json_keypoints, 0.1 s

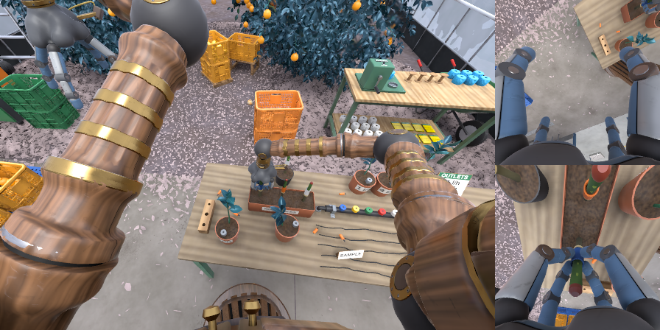R 634 -149 210, 4 -2 -100, -62 78 -4, 23, tips 0 -21 180, 21 -1 180, 0 22 179, -22 -1 180. L 720 378 755, 0 0 -100, 0 -100 0, 195, tips 0 110 179, 110 0 179, 0 -110 179, -110 0 179. Base. Camera 114 -11 1061, 61 -8 -79, -13 -99 0
{"right": {"points": [628.1, -146.8, 329.5, 646.9, -165.8, 210.5, 620.2, -132.3, 208.7], "thumb": [0.0, -20.7, 179.7], "index": [21.0, -0.5, 179.7], "middle": [-0.4, 21.8, 179.4], "ring": [-21.5, -0.8, 179.5]}, "left": {"points": [720.7, 377.7, 875.1, 720.3, 270.1, 755.0, 720.4, 485.5, 755.1], "thumb": [0.0, 109.7, 178.9], "index": [109.8, 0.0, 178.8], "middle": [0.0, -109.8, 178.8], "ring": [-109.8, 0.0, 178.8]}, "base": [0.0, 0.0, 0.000]}

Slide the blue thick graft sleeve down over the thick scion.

{"right": {"points": [627.9, -146.4, 363.3, 647.7, -166.7, 244.5, 618.8, -130.6, 242.5], "thumb": [0.0, -22.3, 178.4], "index": [23.0, -0.5, 178.7], "middle": [-0.4, 23.8, 178.4], "ring": [-23.2, -0.8, 178.4]}, "left": {"points": [720.3, 377.8, 875.5, 720.2, 270.1, 755.5, 720.2, 485.5, 755.5]}, "base": [0.1, -0.1, 0.000]}
